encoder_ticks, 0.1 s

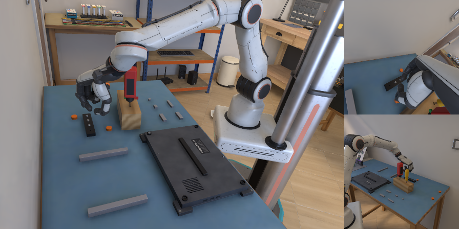R joints -38 26 85 -57 68 63, 649 330 881, -1 1 -100, 91 -42 -1, 3, tips 25 49 155, 25 84 157, 9 61 106, -15 57 94, -31 55 85. Torso joints 356. Base. Camera 361 1015 1345, 3 -85 -52, -99 -11 13
1611,2338,3011,1395,2822,2759,3,25,49,155,25,84,157,9,61,106,-15,57,94,-31,55,85,356,0,0,2048

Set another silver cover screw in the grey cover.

1635,2366,3004,1398,2781,2769,2,25,49,155,25,84,157,9,61,106,-15,57,94,-30,55,85,356,0,0,2048
